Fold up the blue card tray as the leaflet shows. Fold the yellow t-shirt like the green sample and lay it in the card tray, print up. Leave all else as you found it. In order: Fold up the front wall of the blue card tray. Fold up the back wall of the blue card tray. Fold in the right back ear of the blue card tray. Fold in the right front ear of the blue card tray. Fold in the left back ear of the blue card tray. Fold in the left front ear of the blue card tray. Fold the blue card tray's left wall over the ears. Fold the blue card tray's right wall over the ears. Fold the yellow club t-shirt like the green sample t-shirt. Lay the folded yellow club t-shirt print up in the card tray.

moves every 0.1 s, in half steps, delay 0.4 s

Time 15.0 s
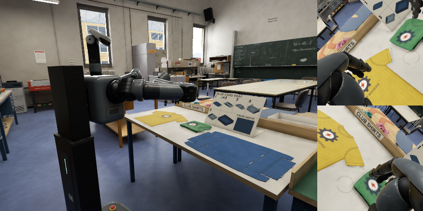C512 R522569567499600500563501578096t517487622i529606623m506607625r482607621e535535461 L478563613500600500406500465096t517513622i529394623m506393625r482393621e369545600

hold
hold
B500500499
B500500494
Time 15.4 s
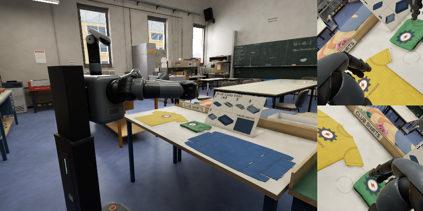C512 R521570568500600500564500577096t517487622i529606623m506607625r482607621e535532462 L478563613500600500406500465096t517513622i529394623m506393625r482393621e369545600

B500500487
B500500479
R502500496 B500500472
L502500498 B500500466
L502500498 B500500461
B500500456
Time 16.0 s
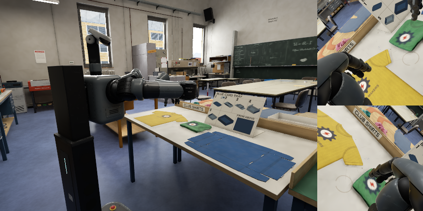C512 R523570566500600500565500576096t517487622i529606623m506607625r482607621e535532460 L480563612500600499406500466096t517513622i529394623m506393625r482393621e371545601

B500500450
B500500444
R502500498 L502498498 B500500439
B500500434
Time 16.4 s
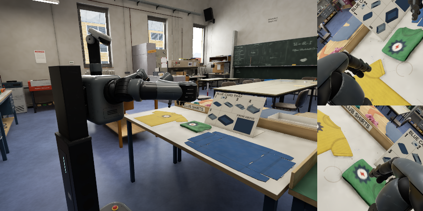C512 R531570554500600500572500570096t517487622i529606623m506607625r482607621e532532447 L493563604500600500403500475096t517513622i529394623m506393625r482393621e383545603

B500500430
R500498498 L500500498 B500500426
B500500423
B500500420
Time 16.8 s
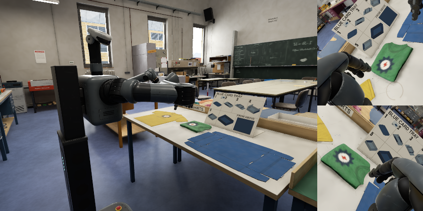C512 R541570533500600500582500557096t517487622i529606623m506607625r482607621e526532427 L512563588500600499400500491096t517513622i529394623m506393625r482393621e404545605

B500500418
B500500416
B500500414
B500500413
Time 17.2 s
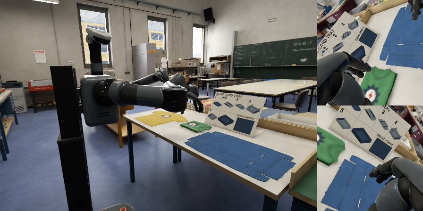C512 R550570502500600500592500538096t517487622i529606623m506607625r482607621e512532402 L533563563500600500401500513096t517513622i529394623m506393625r482393621e432545603

B500500413
B500500413
B500500414
B500500416
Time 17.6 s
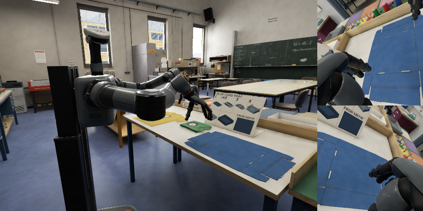C512 R552570466500600500599500514096t517487622i529606623m506607625r482607621e490532379 L550563529500600500407500537096t517513622i529394623m506393625r482393621e462545593

B500500418
B500500420
B500500423
B500500426
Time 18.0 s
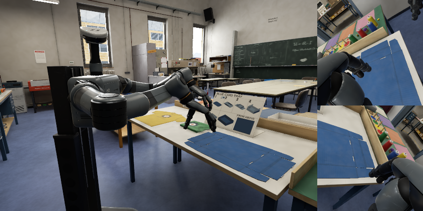C512 R544570429500600500599500489096t517487622i529606623m506607625r482607621e462532360 L559563490500600500420500560096t517513622i529394623m506393625r482393621e489545574

B500500430
B500500434
B500500440
R500500502 B500500445
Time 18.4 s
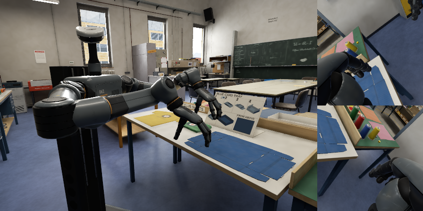C512 R528570397500600500594500465096t517487622i529606623m506607625r482607621e432532351 L557563453500600500436500577096t517513622i529394623m506393625r482393621e510545552

B500500450
B500500456
L500500502 B500500462
B500500469
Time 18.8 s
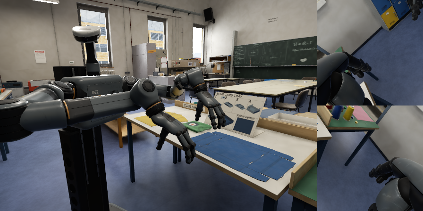C512 R510570375500600500585500447096t517487622i529606623m506607625r482607621e407532348 L549563424500600500453500588096t517513622i529394623m506393625r482393621e522545530

R502500502 B500500475
L502500502 B500500481
L502500504 B500500488
R500498502 B500500494
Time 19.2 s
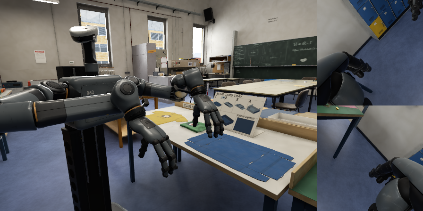C512 R495570362500600500577500436096t517487622i529606623m506607625r482607621e389532349 L540563405500600500465500594096t517513622i529394623m506393625r482393621e528545514

B503500499
B510500500
R502502500 B519500501
B528500501
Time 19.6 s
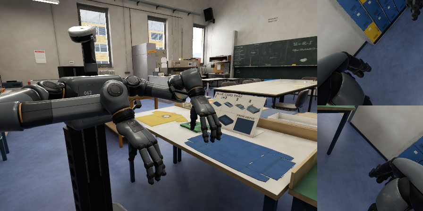C512 R488570357500600500573500432096t517487622i529606623m506607625r482607621e382532350 L536563397500600500471500596096t517513622i529394623m506393625r482393621e530545507

B535500500
B542500500
B549500500
B555500500
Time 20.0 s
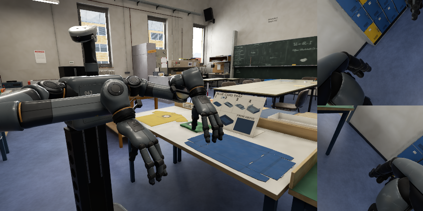C512 R490570355500600500573500432096t517487622i529606623m506607625r482607621e384532347 L538562395500600500471500596096t517513622i529394623m506393625r482393621e533545504

B560500500
B564500500
B567500500
B569500500
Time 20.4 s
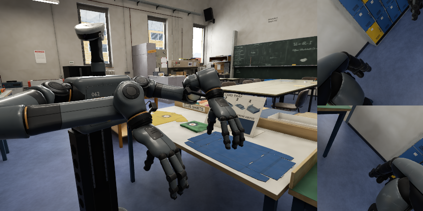C512 R503570342500600500573500432096t517487622i529606623m506607625r482607621e397532335 L551563383500600500471500596096t517513622i529394623m506393625r482393621e546545492

B569500500
B568500500
B567500500
B564500500
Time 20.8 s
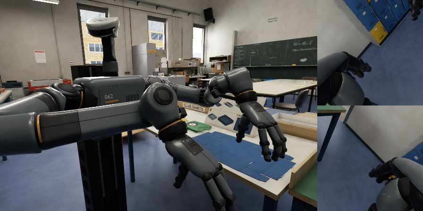C512 R523570324500600500573500432096t517487622i529606623m506607625r482607621e417532317 L571563364500600500471500596096t517513622i529394623m506393625r482393621e566545473

B560500500
B556500500
B550500499
B544500499
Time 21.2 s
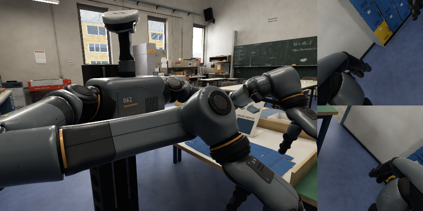C512 R545570303500600500573500432096t517487622i529606623m506607625r482607621e439532297 L593563344500600500471500596096t517513622i529394623m506393625r482393621e588545453

B536500500
B528500500
B520500500
B512500500
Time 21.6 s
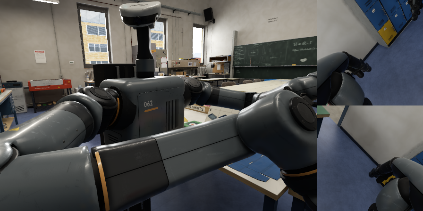C512 R563570286500600500573500432096t517487622i529606623m506607625r482607621e456532280 L611563327499600500471500596096t517513622i529394623m506393625r482393621e605545436

B504500501
B500500506
B499500513
B500500522
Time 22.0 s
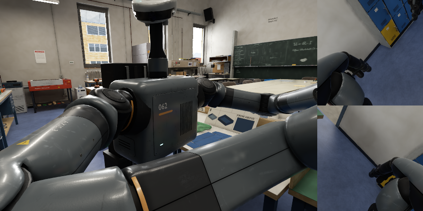C512 R572571277500600500573500432096t517487622i529606623m506607625r482607621e466532271 L620563318499600500471500596096t517513622i529394623m506393625r482393621e615545427

R504500502 L504500502 B500500529
B500500537
R502500502 B500500543
L498500504 B500500550
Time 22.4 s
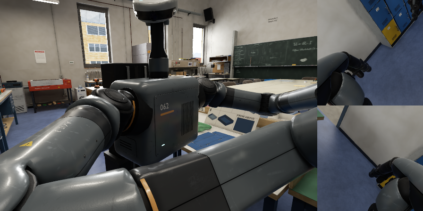C512 R574570278500600500574500433096t517487622i529606623m506607625r482607621e468532270 L622563319500600500470500595096t517513622i529394623m506393625r482393621e615545428

B500500555
L500500502 B500500561
R502500502 B500500566
B500500571
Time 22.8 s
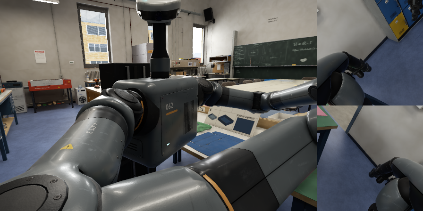C512 R587570288500600500580500441096t517487622i529606623m506607625r482607621e482532269 L630563333500600500460500592096t517513622i529394623m506393625r482393621e611545441

B500500575
L500498502 B500500579
B500500582
L500500502 B500500583
